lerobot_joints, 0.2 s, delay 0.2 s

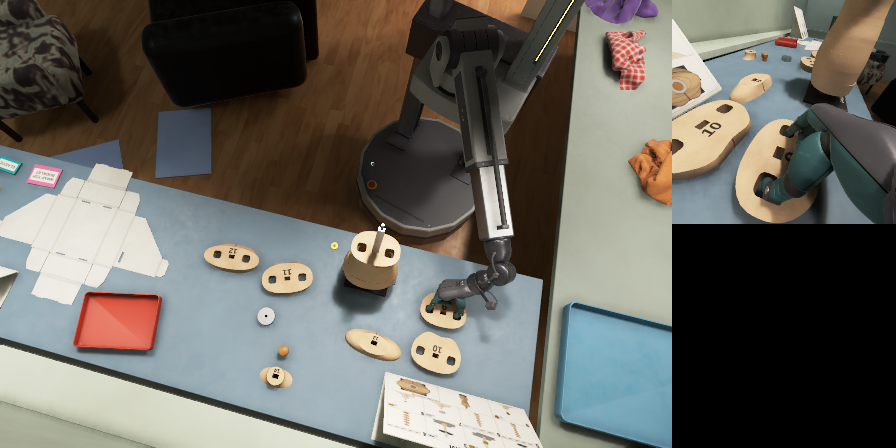R joints -39 73 183 -49 -70 139, 685 323 768, 48 14 -86, 29 -96 0, 43, tips 16 5 122, 15 90 122, 7 36 86, -8 31 78, -18 32 70. Torso joints 627. Base. Camera 1051 150 2178, -29 -18 -94, -52 86 0
{"j1.pos": -38.7, "j2.pos": 72.9, "j3.pos": 182.8, "j4.pos": -49.1, "j5.pos": -70.0, "j6.pos": 139.0, "grip.pos": 47, "thumb_x.pos": 15.7, "thumb_y.pos": 4.8, "thumb_z.pos": 121.8, "index_x.pos": 14.9, "index_y.pos": 89.9, "index_z.pos": 121.8, "middle_x.pos": 6.5, "middle_y.pos": 36.3, "middle_z.pos": 86.4, "ring_x.pos": -8.3, "ring_y.pos": 31.5, "ring_z.pos": 78.3, "little_x.pos": -18.2, "little_y.pos": 32.3, "little_z.pos": 70.1, "t1.pos": 627.4, "forward.pos": 0.0, "left.pos": 0.0, "turn_left.pos": 0.0}

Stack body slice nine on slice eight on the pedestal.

{"j1.pos": -38.5, "j2.pos": 72.3, "j3.pos": 191.2, "j4.pos": -49.3, "j5.pos": -69.4, "j6.pos": 139.3, "grip.pos": 22, "thumb_x.pos": 14.7, "thumb_y.pos": 14.5, "thumb_z.pos": 121.8, "index_x.pos": 14.8, "index_y.pos": 78.6, "index_z.pos": 122.6, "middle_x.pos": 6.7, "middle_y.pos": 36.4, "middle_z.pos": 85.7, "ring_x.pos": -8.4, "ring_y.pos": 30.9, "ring_z.pos": 77.3, "little_x.pos": -17.9, "little_y.pos": 32.3, "little_z.pos": 70.0, "t1.pos": 627.4, "forward.pos": 0.0, "left.pos": 0.1, "turn_left.pos": 0.0}
